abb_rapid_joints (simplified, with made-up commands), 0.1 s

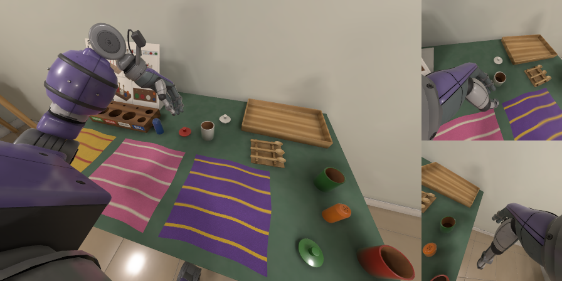R joints 119 82 -71 121 -104 77 -141, 476 -329 232, 0 0 -100, 100 0 0, 96, tips 15 -12 123, 21 106 124, 4 106 125, -13 107 122. L joints 51 57 9 108 84 -100 47, 449 314 177, -24 -61 -76, -91 -14 40, 21, tips 15 -29 124, 21 -65 125, 4 -65 125, -12 -65 122. Torso joints 393. Base. Head 28 48. Camera 168 37 451, 59 31 -74, 47 -88 0
T_ROB_R: MoveAbsJ [119.0,82.3,-71.3,120.7,-103.5,77.0,-140.9], v10, fine, tool0;
T_ROB_R: g_MoveTo 96.0;
T_ROB_R: Set_thumb [15.0,-12.0,123.1];
T_ROB_R: Set_index [21.1,105.6,124.2];
T_ROB_R: Set_middle [4.0,106.3,125.3];
T_ROB_R: Set_ring [-12.5,106.7,121.6];
T_ROB_L: MoveAbsJ [50.7,57.3,8.6,107.8,83.8,-99.7,47.3], v10, fine, tool0;
T_ROB_L: g_MoveTo 20.8;
T_ROB_L: Set_thumb [14.8,-28.9,123.9];
T_ROB_L: Set_index [21.0,-64.8,125.2];
T_ROB_L: Set_middle [4.1,-64.6,125.4];
T_ROB_L: Set_ring [-12.5,-65.5,121.7];
Set_torso [393.2];
Set_base [0.0,0.0,0.0];
Set_head [28.1,48.1];

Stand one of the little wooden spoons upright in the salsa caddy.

T_ROB_R: MoveAbsJ [119.0,82.4,-71.3,120.6,-103.5,76.9,-141.0], v10, fine, tool0;
T_ROB_L: MoveAbsJ [58.7,50.7,-3.6,105.7,81.7,-99.0,53.1], v500, fine, tool0;
T_ROB_L: g_MoveTo 21.1;
T_ROB_L: Set_thumb [14.6,-28.7,123.9];
T_ROB_L: Set_index [21.0,-64.9,125.2];
T_ROB_L: Set_middle [4.1,-64.7,125.5];
T_ROB_L: Set_ring [-12.5,-65.4,121.7];
